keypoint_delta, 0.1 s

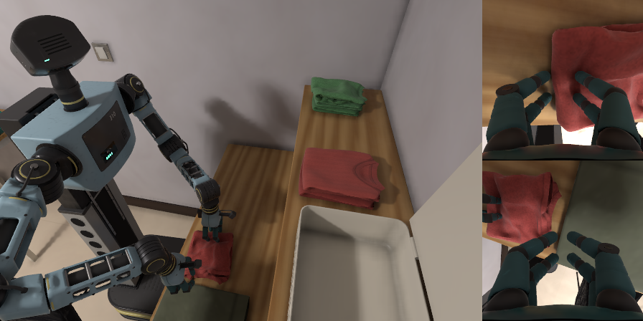R -205 810 364, 19 97 17, 5 16 -99, 12, tips 19 -14 131, 19 14 131, -19 14 131, -19 -14 131. L -146 901 574, -1 99 -12, -13 -12 -99, 33, tips 19 24 131, 19 -25 131, -19 -25 131, -19 24 131. Base. Camera 921, -3 67 74, 100 5 0

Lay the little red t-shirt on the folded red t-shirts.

R500500500500501495500500504t500501500i500500500m500500500r500500500 L500503499500501511498498492t500495500i500505500m500506500r500496500 B500500500
